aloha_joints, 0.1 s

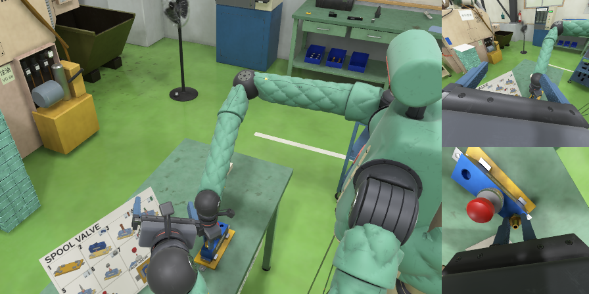R joints 88 7 -117 105 -100 64 -136, 570 180 88, 0 0 -100, -84 54 1, 23. L joints 3 46 41 131 -71 75 -37, 533 458 567, 59 -78 -19, -80 -54 -27, 110. Torso joints 826. Base. Camera 174 921 1169, 34 -72 -60, -90 -43 1
[0.051, 0.805, 0.712, 2.288, -1.233, 1.307, -0.649, 1.00, 1.537, 0.118, -2.037, 1.831, -1.742, 1.121, -2.376, 0.21, 0.826, 0.000, 0.000, 0.000]

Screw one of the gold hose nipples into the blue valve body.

[0.051, 0.805, 0.712, 2.289, -1.233, 1.306, -0.649, 1.00, 1.530, 0.116, -2.041, 1.826, -1.749, 1.118, -2.376, 0.18, 0.826, 0.000, 0.000, 0.000]
